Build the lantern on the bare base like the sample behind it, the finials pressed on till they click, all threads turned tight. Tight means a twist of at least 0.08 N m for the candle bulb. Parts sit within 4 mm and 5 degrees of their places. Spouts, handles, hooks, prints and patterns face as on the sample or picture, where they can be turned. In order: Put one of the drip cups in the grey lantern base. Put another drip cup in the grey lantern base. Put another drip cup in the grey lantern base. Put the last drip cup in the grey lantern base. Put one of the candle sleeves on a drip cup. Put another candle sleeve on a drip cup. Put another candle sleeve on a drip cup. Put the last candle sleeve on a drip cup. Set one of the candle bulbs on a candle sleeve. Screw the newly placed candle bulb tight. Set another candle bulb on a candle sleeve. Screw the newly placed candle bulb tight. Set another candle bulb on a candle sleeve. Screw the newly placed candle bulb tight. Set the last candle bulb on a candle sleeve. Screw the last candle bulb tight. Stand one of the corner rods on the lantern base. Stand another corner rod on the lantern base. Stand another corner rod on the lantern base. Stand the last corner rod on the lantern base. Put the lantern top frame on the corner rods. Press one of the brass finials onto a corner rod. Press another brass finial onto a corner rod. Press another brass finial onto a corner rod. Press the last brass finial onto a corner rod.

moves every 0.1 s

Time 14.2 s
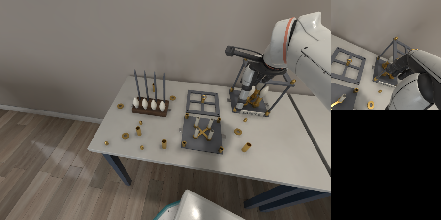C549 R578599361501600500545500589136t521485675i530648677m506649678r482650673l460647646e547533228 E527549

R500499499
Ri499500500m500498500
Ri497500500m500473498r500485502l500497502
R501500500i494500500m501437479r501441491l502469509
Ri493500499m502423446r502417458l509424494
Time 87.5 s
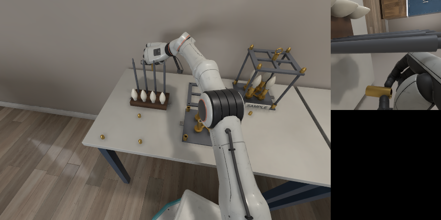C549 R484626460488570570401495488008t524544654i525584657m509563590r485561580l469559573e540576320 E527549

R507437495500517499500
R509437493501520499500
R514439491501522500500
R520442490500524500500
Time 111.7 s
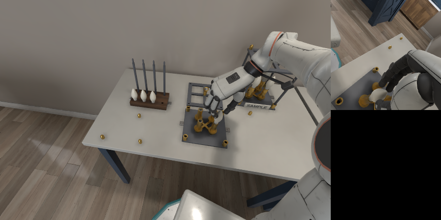C549 R563624357509600502401509487029t521542677i533592678m508592678r486557594l470556585e559535269 E527549

hold
hold
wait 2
R500499498
hold
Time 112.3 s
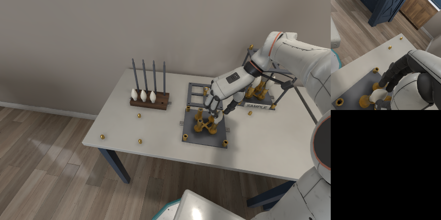C549 R563624357508600501401509488029t521542677i533592678m508592678r486557594l470556585e559535269 E527549

hold
Ri500499500
R500501499t500505500i500494500m501496500
hold
Ri500494500m500495500
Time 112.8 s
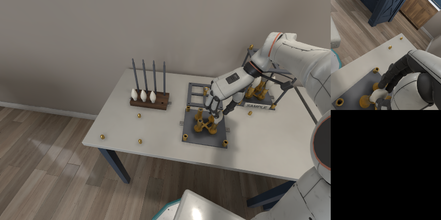C549 R563624357508600501401509488021t521546677i534587678m509588678r486557594l470556585e559535269 E527549

Rt500504500i500494500m500495500
R501500499t500504500i500499499m500495500
R501500499500503500500t500501500i500500499m500495500
R501500499500520499500t500505499i499495499m500498499r500500499l500500499
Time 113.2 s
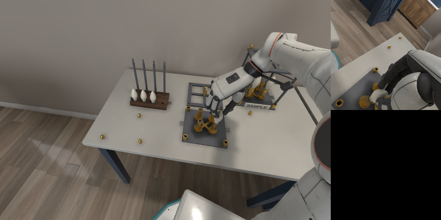C549 R563624357509600501401509493017t521547677i534586678m509585679r486557593l470556585e559535269 E527549

R501500499500539499500t501510496i499492498m499495497r500500496l501500496
R501500498501547500500t501515495i498490497m499493496
R502500498501547500500t503515495r500500496l501501496
R502500499501544500500t503514496r500500496l501501496
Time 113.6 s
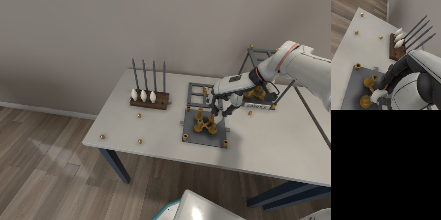C549 R563624357507600494418509557014t520549676i533583678m509586678r486557589l470556580e555532255 E527549

R502500499502541499500i499492498m500492497r500500496
R502500498502538499500r500501496l500501497
R501500498501535499500r499501496l500501497
R501500498501532499500
